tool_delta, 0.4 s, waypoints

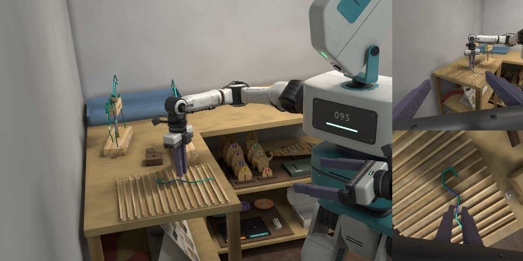R -108 764 1512, 0 100 0, 50 0 86, 17. L 254 551 1027, -74 15 65, 65 -8 76, 128. Base. Camera 1639, -3 37 93, 100 7 0

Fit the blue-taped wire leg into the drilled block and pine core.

R500500532 L500500500 B500500500
